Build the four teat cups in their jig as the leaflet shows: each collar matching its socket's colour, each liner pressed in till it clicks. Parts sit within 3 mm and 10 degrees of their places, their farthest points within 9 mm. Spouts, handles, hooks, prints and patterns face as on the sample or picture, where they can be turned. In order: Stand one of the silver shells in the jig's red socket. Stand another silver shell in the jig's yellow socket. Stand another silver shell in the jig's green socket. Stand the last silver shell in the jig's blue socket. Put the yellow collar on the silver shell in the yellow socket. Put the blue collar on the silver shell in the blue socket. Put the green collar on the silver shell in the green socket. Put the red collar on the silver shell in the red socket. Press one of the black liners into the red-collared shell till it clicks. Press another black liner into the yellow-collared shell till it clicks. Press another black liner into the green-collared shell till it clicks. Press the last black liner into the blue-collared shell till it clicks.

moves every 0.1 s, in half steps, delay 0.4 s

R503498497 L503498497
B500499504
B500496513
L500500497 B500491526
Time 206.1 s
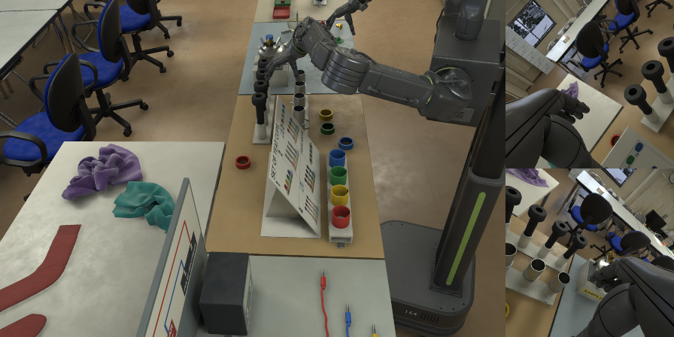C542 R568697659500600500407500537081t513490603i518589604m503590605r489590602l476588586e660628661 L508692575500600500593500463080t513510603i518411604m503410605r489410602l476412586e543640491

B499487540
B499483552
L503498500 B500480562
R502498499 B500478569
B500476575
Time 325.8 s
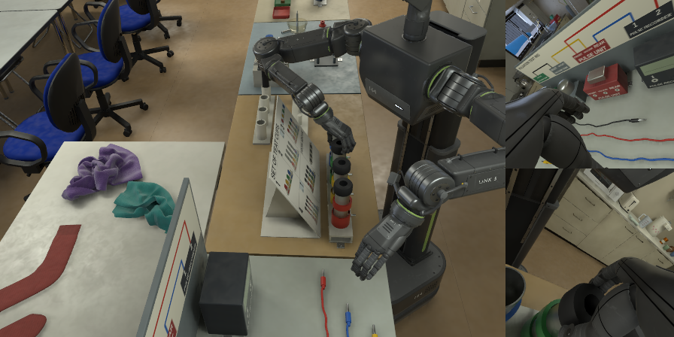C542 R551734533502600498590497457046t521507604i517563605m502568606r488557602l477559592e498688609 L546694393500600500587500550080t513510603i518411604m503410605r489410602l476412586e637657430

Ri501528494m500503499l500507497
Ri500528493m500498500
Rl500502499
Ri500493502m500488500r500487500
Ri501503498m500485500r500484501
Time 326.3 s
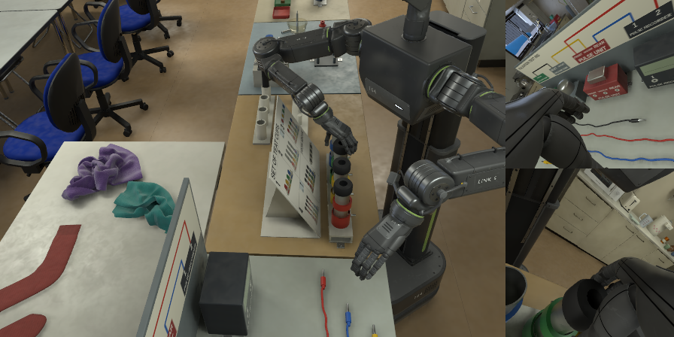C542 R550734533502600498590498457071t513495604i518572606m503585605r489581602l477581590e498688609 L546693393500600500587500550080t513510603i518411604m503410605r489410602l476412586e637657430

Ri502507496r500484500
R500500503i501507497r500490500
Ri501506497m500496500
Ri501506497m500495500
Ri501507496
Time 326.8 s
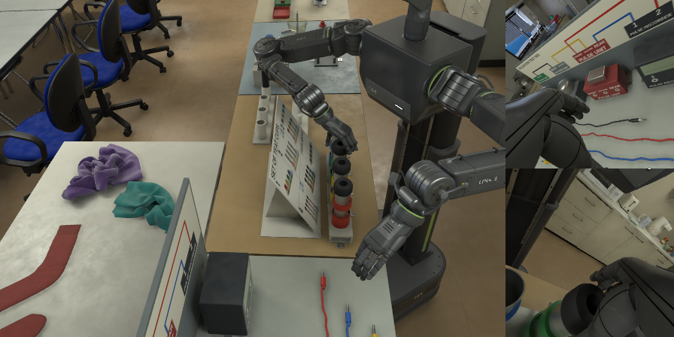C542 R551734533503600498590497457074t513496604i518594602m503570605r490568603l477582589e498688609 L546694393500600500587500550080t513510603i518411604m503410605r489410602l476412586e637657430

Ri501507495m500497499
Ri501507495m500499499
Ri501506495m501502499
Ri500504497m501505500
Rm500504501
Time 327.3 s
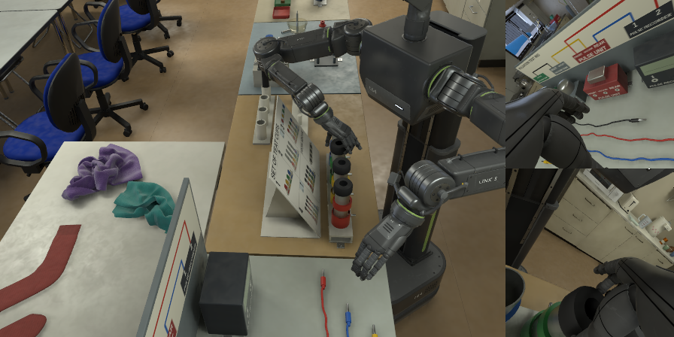C542 R551734533503600498590497457076t513495604i520602598m503565605r490563603l477582589e498688609 L546694393500600500587500550080t513510603i518411604m503410605r489410602l476412586e637657430

Rm499501501
hold
Rt500501500i498482510m500513500r500520500
R501496502i497473513
R501492502m500512499r500516499
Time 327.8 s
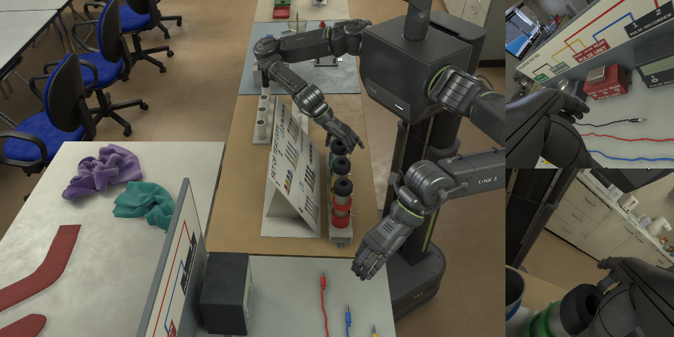C542 R551734533503600498590497457081t513495604i520609593m504570605r490563603l477582589e498688609 L546694393500600500587500550080t513510603i518411604m503410605r489410602l476412586e637657430

R501472502i499488504m500504499
R501448504m500501500
R501420504
R500400503e491446495
R501386502e491438489
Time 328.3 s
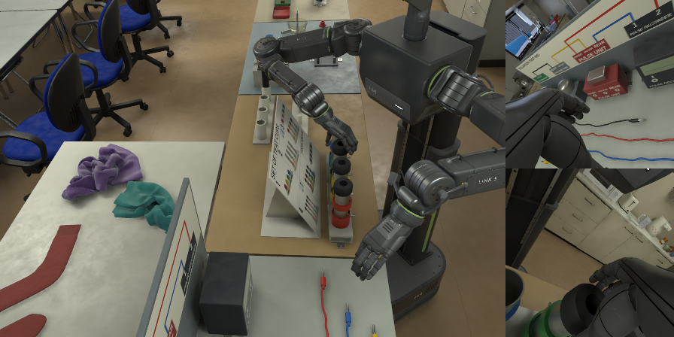C542 R551733533503600498590497457074t513496604i517583605m503583605r489582602l477582589e498687609 L546694393500600500587500550080t513510603i518411604m503410605r489410602l476412586e637657430

R501384502e493438488
R503396503e496446488
R503416503
R501446504
hold
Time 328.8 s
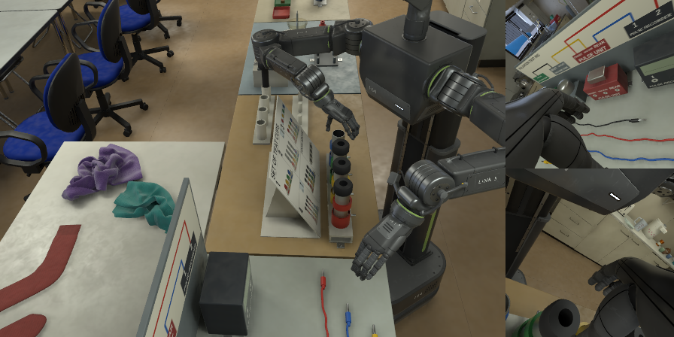C542 R551716533502600497590497457074t513497604i517582605m503583605r489583602l477582589e496680608 L546694393500600500587500550080t513510603i518411604m503410605r489410602l476412586e637657430

hold
hold
hold
hold
R503494503e499490498
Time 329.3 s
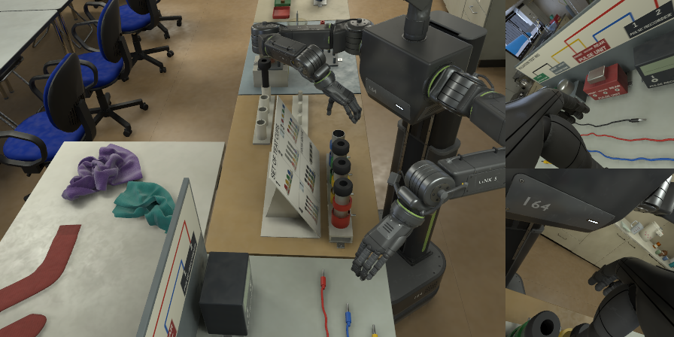C542 R551702533503600498590497457074t513497604i517582605m503583605r489583602l477582589e495672607 L546694393500600500587500550080t513510603i518411604m503410605r489410602l476412586e637657430

R503480503501500502500e502464496
R501466502503500503500e503434497
R501458502504500505500e506420498
R501460502504500505500e507428499
Re506454501
hold
R500496503
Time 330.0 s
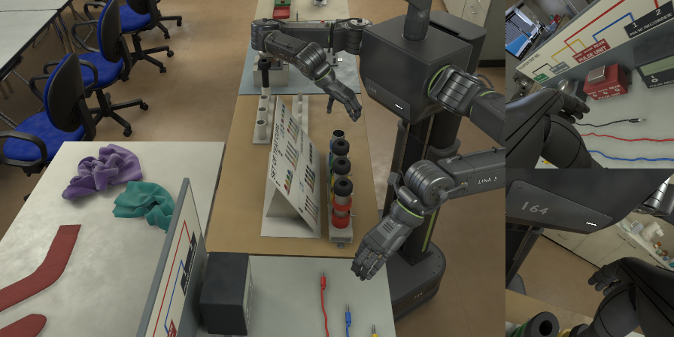C542 R551700533502600498590498457074t513497604i517582605m503583605r489583602l477582589e496667607 L546694393500600500587500550080t513510603i518411604m503410605r489410602l476412586e637657430

R500498503
hold
hold
B498500497
B488502486
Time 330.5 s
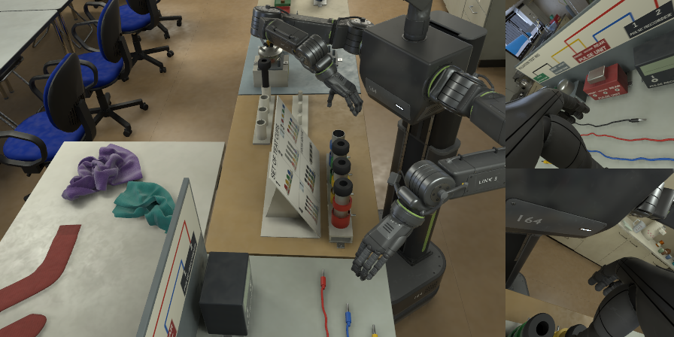C542 R551695533500600500590500457074t513497604i517582605m503583605r489583602l477582589e497657606 L546694393500600500587500550080t513510603i518411604m503410605r489410602l476412586e637657430

B472504469
B457507452
B448509442
B445509439
B449508442
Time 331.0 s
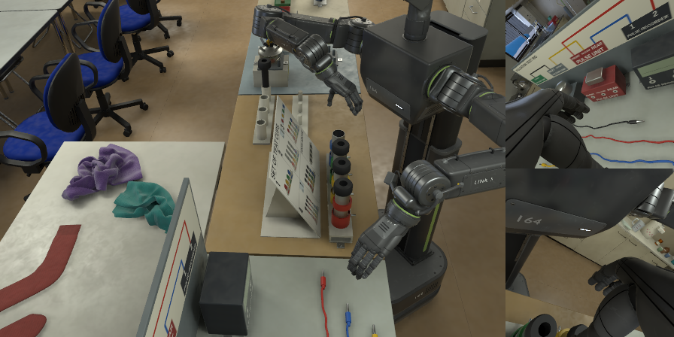C542 R552695535500600501589500455074t513497604i517582605m503583605r489583602l477582589e499657609 L544694395501600500588499548080t513510603i518411604m503410605r489410602l476412586e637657430

B459507452
B473505469
B489502487
hold
hold
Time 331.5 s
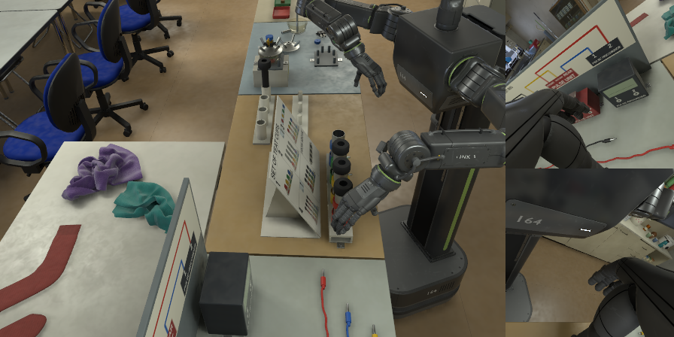C542 R578695558500600500577500437074t513497604i517582605m503583605r489583602l477582589e542658642 L540693424500600500596500527080t513510603i518411604m503410605r489410602l476412586e635657437

hold
L507494505
hold
hold
hold
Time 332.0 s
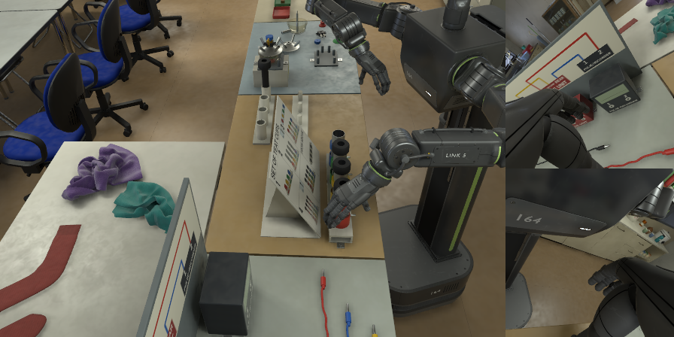C542 R578695559500600500576500435074t513497604i517582605m503583605r489583602l477582589e546658645 L537694426501600500597499525080t513510603i518411604m503410605r489410602l476412586e635657437

hold
hold
hold
hold
R485504525500510500500
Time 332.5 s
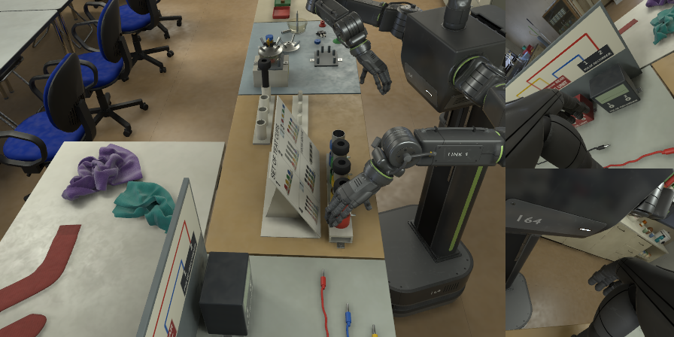C542 R579695559500600500576500435074t513497604i517582605m503583605r489583602l477582589e546657645 L538694426500600500597500525080t513510603i518411604m503410605r489410602l476412586e635657437

R465512549500520500500
R442520581500532500500
R429524602500540500500
R420526614500544500500
R417528617501546502500e601528614
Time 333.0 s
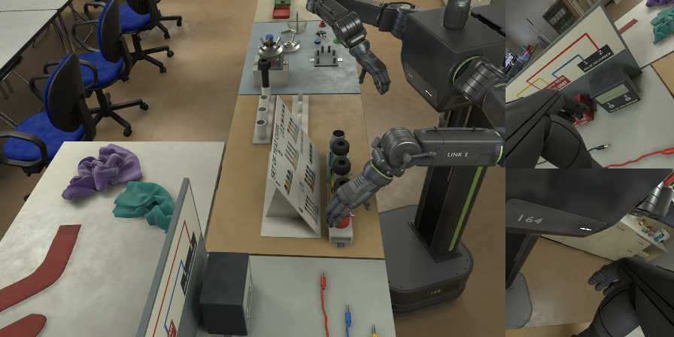C542 R578695561500600500574500433074t513497604i517582605m503583605r489583602l477582589e547658646 L538694426500600500597500525080t513510603i518411604m503410605r489410602l476412586e635657437

R414528616501548502500
R414528616501548502500
R413528618501548502500
R414530619501548502500
R413530618501548502500
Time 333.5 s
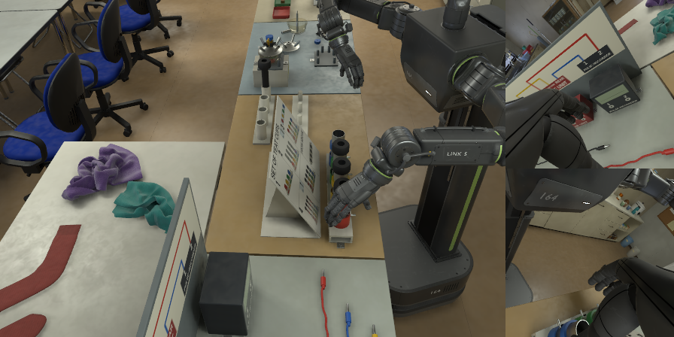C542 R563700581501600500552499415074t513497604i517582605m503583605r489583602l477582589e562665669 L538693426500600500597500525080t513510603i518411604m503410605r489410602l476412586e635657437

R413528618501548502500
R414528616503548500500
R413528618503548500500
R413528618501548502500
R413528618501550502500
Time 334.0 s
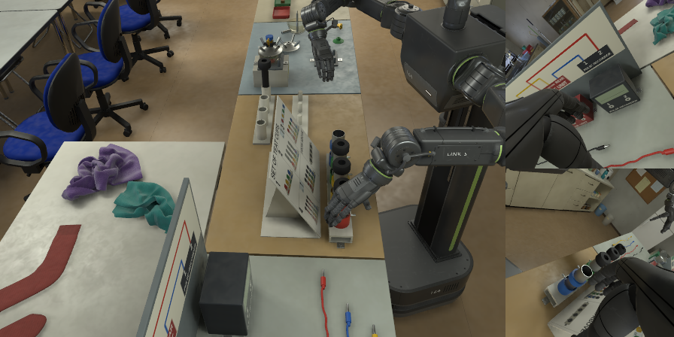C542 R545707605500600499521499402074t513497604i517582605m503583605r489583602l477582589e582669684 L538693426500600500597500525080t513510603i518411604m503410605r489410602l476412586e635657437

R414528616501550502500
R414528616501548502500
R414528616501548502500
R412528616501548502500
R412528616503548503500
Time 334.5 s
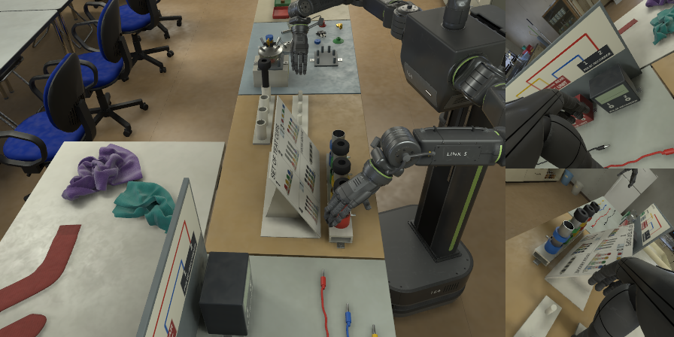C542 R526713631501600499483499401074t513497604i517582605m503583605r489583602l477582589e592671688 L538693426500600500597500525080t513510603i518411604m503410605r489410602l476412586e635657437

R412528616503548503500
R413528615504548502500
R415528611503548500500
R425524598501542502500
R440518578501534502500e455502480
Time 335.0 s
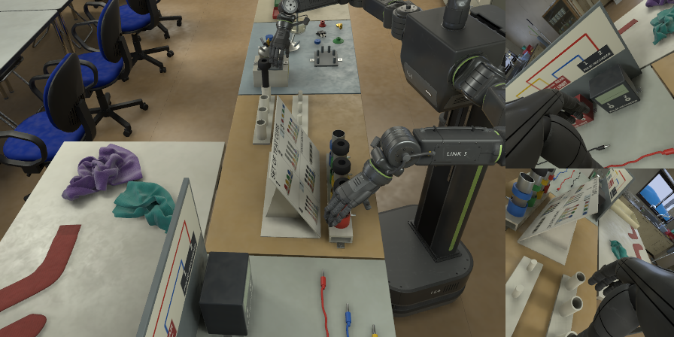C542 R510718652500600499455499411074t513497604i517582605m503583605r489583602l477582589e591671687 L538693426500600500597500525080t513510603i518411604m503410605r489410602l476412586e635657437

R461510550501522502500e469498487
R481504524
hold
hold
hold
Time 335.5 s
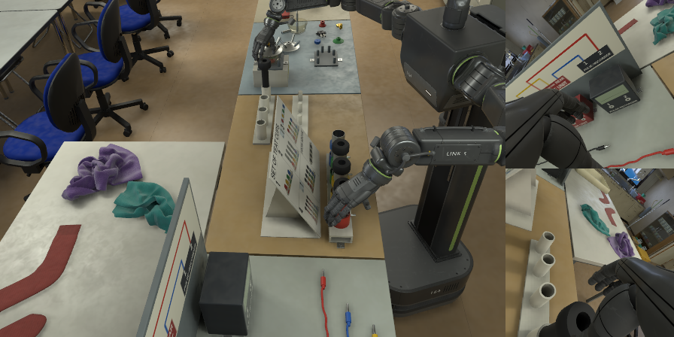C542 R494724673501600499430500429074t513497604i517582605m503583605r489583602l477582589e581672683 L537693426500600500597500525080t513510603i518411604m503410605r489410602l476412586e635656437

R502498499501500502500
hold
hold
hold
hold
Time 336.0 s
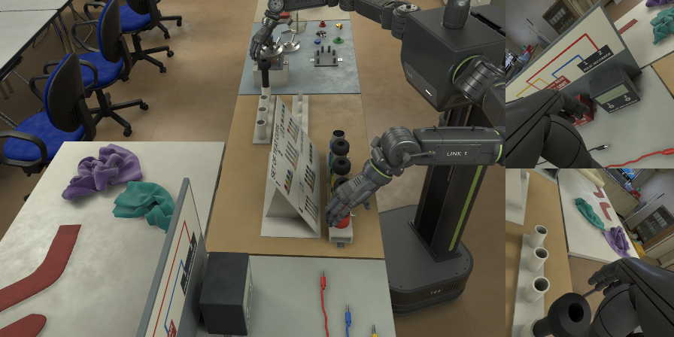C542 R493724674500600500429500430074t513497604i517582605m503583605r489583602l477582589e580672683 L538693426500600500597500525080t513510603i518411604m503410605r489410602l476412586e635657437

hold
R502498499
hold
R502496499
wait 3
R503520497t500503500i500497500m500497500r500498500l500497501
R502542496t500509500i500491500m500492500r500492500l500492503
R502554496t500512500i500488500m500488500r500488500l500488502
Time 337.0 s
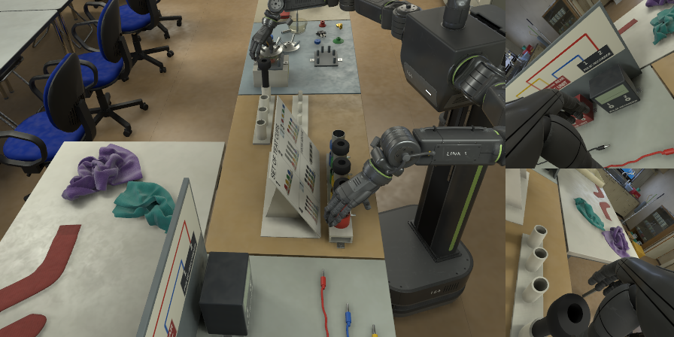C542 R493724674500600500429500430074t513497604i517582605m503583605r489583602l477582589e580672683 L538693426500600500597500525080t513510603i518411604m503410605r489410602l476412586e635657437

R502550499t500512500i500488500m500488500r500488500l500488501
R503536500t500511500i500488500m500488500r500488500l500490499
R503522500t500499500m500488500r500488500l500491499
R503512500t500504500i500498500m500499500r500496500l500501500
R504508502499500498500t501517498i500494499m500499499
Rt502530494i500489498m500497498
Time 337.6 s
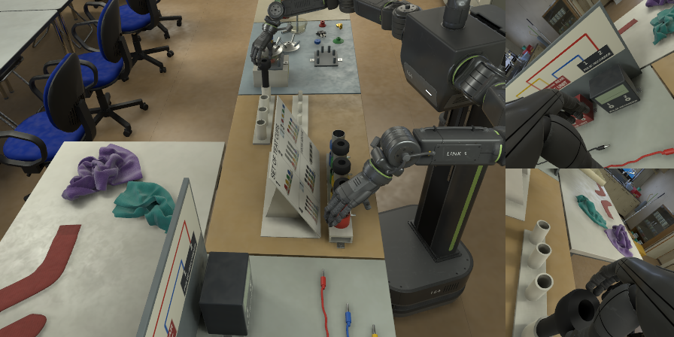C542 R492731673500600500429500430051t513507605i517571605m503571605r489572602l477568592e579674682 L538693426500600500597500525080t513510603i518411604m503410605r489410602l476412586e635657437

Rt502531493i500485498m500493498
Rt502529493i500480497m500488498r500499500l500499500
R502498499i499479496m500487497r500496500l500496500
R502484499
R502466499500496500500t502527493m501489498
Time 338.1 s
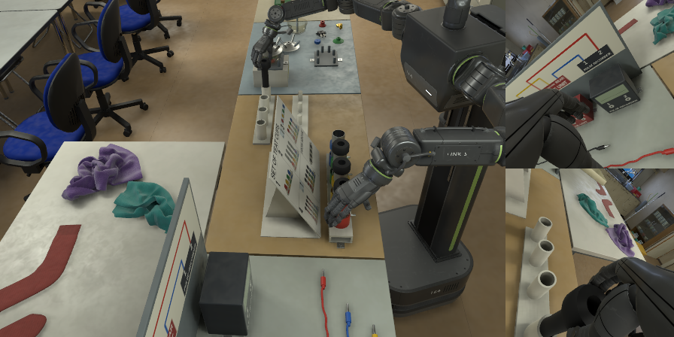C542 R493734673500600500429500430045t513512604i518569605m503568605r489564602l477566592e579674682 L538693426500600500597500525080t513510603i518411604m503410605r489410602l476412586e635657437

R503436500501492502500
R503410500501488502500
R506388492500486500500
R514380479500484500500
R528394449500484500500
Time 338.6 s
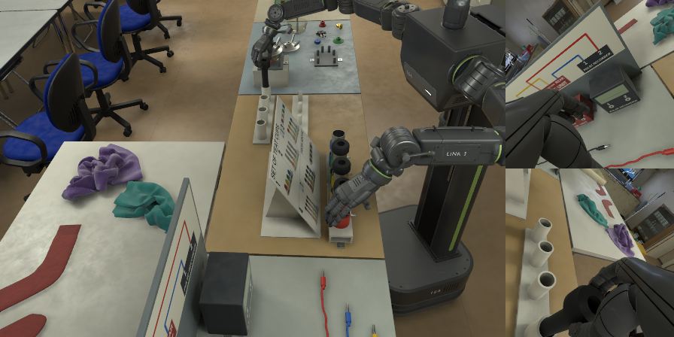C542 R492732673500600499429500430037t513515604i517565605m503564605r489560602l477562592e579674682 L538693426500600500597500525080t513510603i518411604m503410605r489410602l476412586e635657437

R545416419500482500500
R558440394500482500500
R566456382499482498500t502528491i500480496m500488497r500496500l500496500
R566466376499482498500
R567472373499482498500
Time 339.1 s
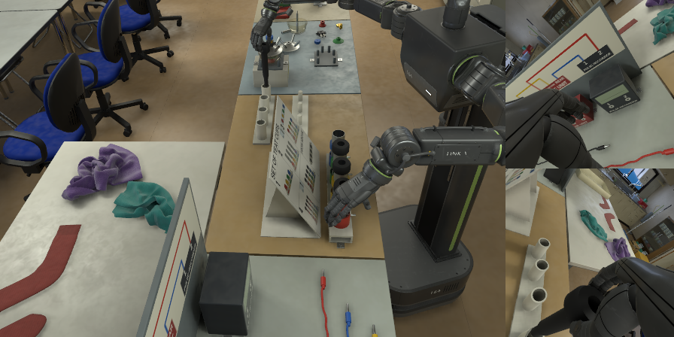C542 R494712670500600500436500423034t513517604i517564605m504563605r489560602l477562592e580670683 L538693426500600500597500525080t513510603i518411604m503410605r489410602l476412586e635657437

R567474373499480498500
R568474372499480498500
R570474373497480500500
R570474373497482500500
R570474373497482500500
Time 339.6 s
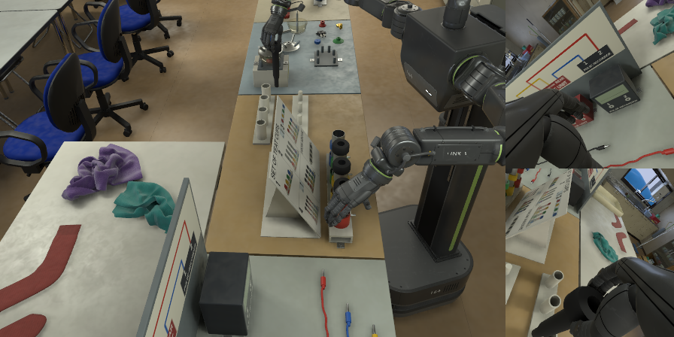C542 R507702645500600501447501415032t513517604i517562605m503561605r489557602l477558592e587669686 L538693426500600500597500525080t513510603i518411604m503410605r489410602l476412586e635656437

R568474372499482498500e466486484 Le498500501
R567474373499482498500t504529490i500483495m500491497r500499500l500499500
R567474373499480498500
R568474375499480498500
R570474373499480498500
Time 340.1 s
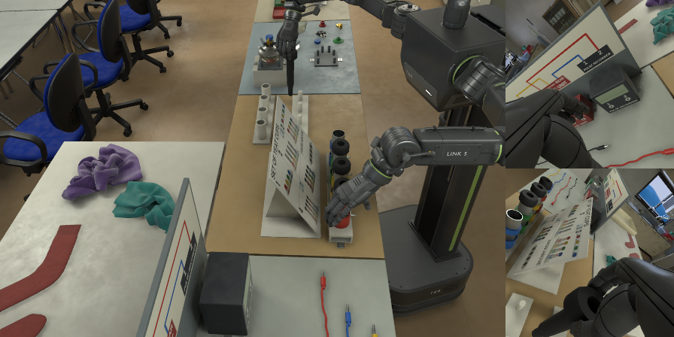C542 R520697620500600501458501409032t512517604i517562605m503561605r489557602l477558592e585669685 L538693426500600500597500525080t513510603i518411604m503410605r489410602l476412586e635657437

R570474373497482500500e430468449
R570474373497482500500
R570476373499482498500
R570478373499482498500
R570484373499482498500
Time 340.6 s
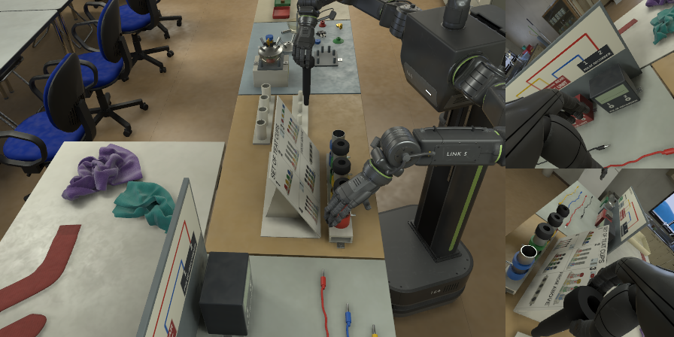C542 R531692597500600501469501405032t513518604i518562605m503561605r489556603l477557592e575665680 L538693426500600500597500525080t513510603i518411604m503410605r489410602l476412586e635657437

R568490377499482498500e426462400
R560502394497484500500e441468412
R551512414496486498500e455478423
R534512447
hold
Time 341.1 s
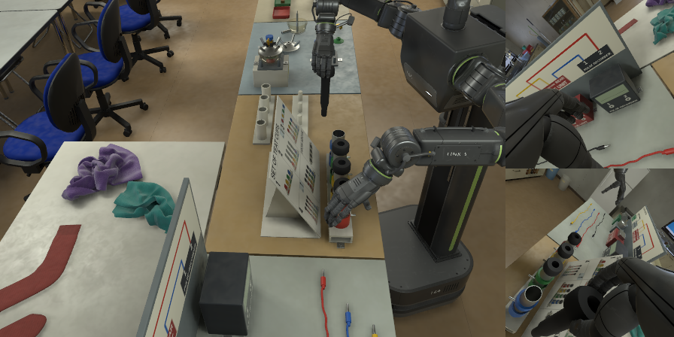C542 R545687571500600501481501402032t513518604i518562605m503561605r489556603l477557592e560657666 L538694426500600500597500525080t513510603i518411604m503410605r489410602l476412586e635657437

R508504494499498498500t502528491
hold
hold
hold
hold
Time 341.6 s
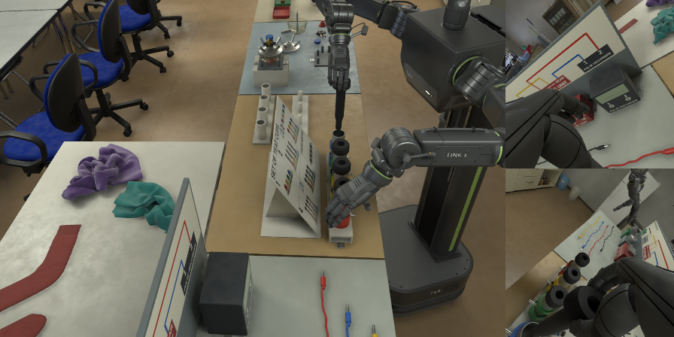C542 R553688554500600500490500401032t513518604i518562605m503561605r489556603l477557592e551653652 L538694426500600500597500525080t513510603i518411604m503410605r489410602l476412586e635657437

hold
hold
R501498504
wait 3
R504514507498500501500t503534487i499479494m501489497
R503534510496500501500t503535486i499478494
R503570510t503537484i499475493m500486496r500496500l500497500
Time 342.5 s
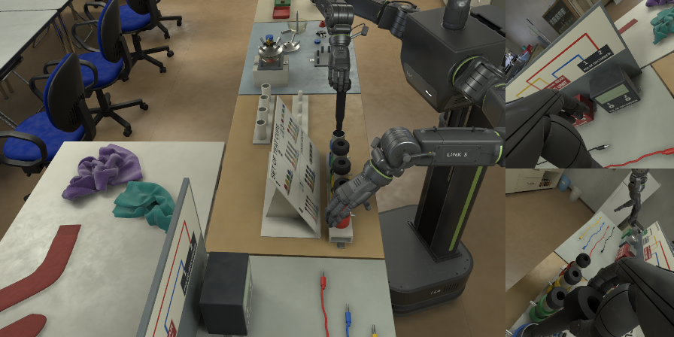C542 R553689554501600500490500400032t513518604i518562605m503561605r489556603l477557592e551653652 L538694426500600500597500525080t513510603i518411604m503410605r489410602l476412586e635657437

R502600509r501494498
R502624506t504537484i499475492r501493498
R503634503e491562502
R504636502e492564499
R504632502e493564495 Le497502500
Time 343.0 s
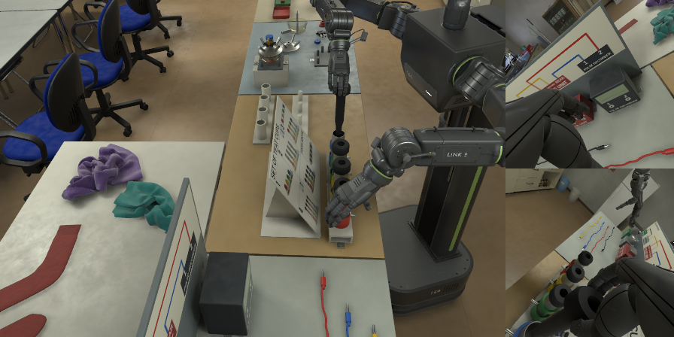C542 R553696555500600499490499401031t513518604i517562606m503561605r489556603l477556592e551656653 L538694426500600500597500525080t513510603i518411604m503410605r489410602l476412586e635657437

R505612503e495558494
R503588503 Le496496501
R503562503
R503544503
R503532503t500540483r500497499
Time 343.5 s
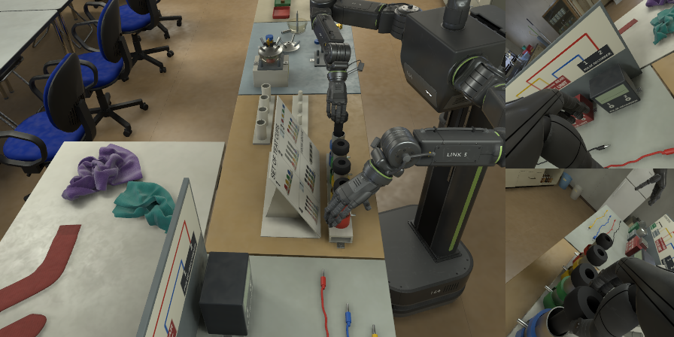C542 R553723555501600498490498401030t514518604i516561606m503560605r490553602l477554592e549669654 L538694426500600500597500525080t513510603i518411604m503410605r489410602l476412586e635657437

R501526502
R503522503
R501526504t501542482i501475492r501495499
R499528506
R499530506
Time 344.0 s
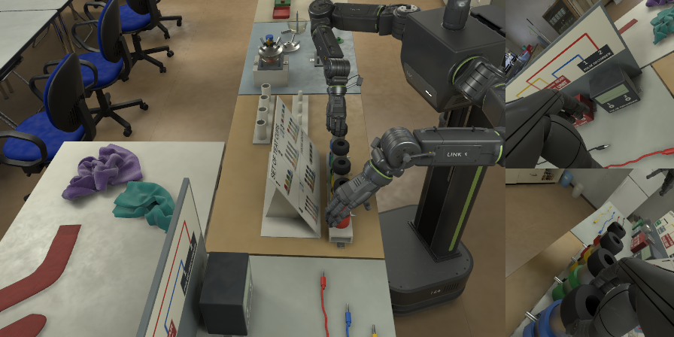C542 R554734555500600498490498401036t516514605i516563606m503561605r489553602l477554592e549676653 L538694426500600500597500525080t513510603i518411604m503410605r489410602l476412586e635657437

hold
R504528507
R504516507
R502502509
R501494507
R502490506
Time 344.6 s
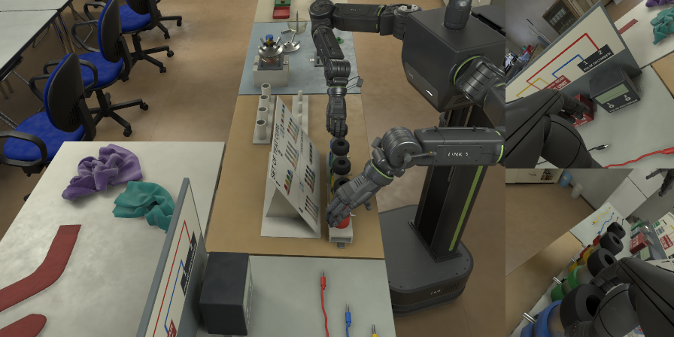C542 R553735555499600497490497401039t517512605i516564606m503562604r489554602l477554592e549677652 L538694426500600500597500525080t513510603i518411604m503410605r489410602l476412586e635656438

R504488505
hold
hold
Rm501482495r501496498
hold
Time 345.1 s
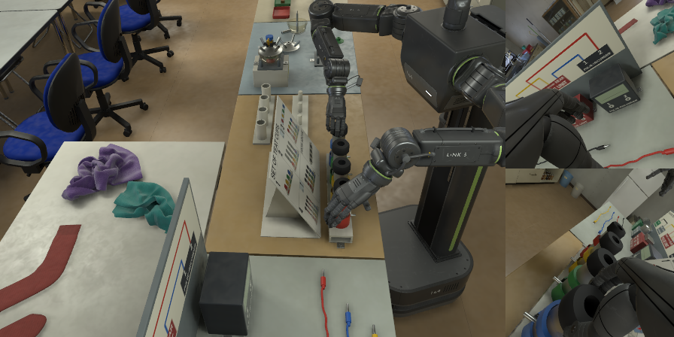C542 R553734555500600498490498401041t517511605i517565606m503564606r489554603l477554592e549676653 L537694426500600500597500525080t513510603i518411604m503410605r489410602l476412586e635657438

hold
R501504504t499525495i500485498m500490498r501498499
R503510503t500501500i500499500m500499500r500499500
Rt500499500i500501500m500501500r500501500l500501500
R501496502i500501500m500501500r500502500l500502500
R500468503t499500500i500501500m500502500r500503500l500503500
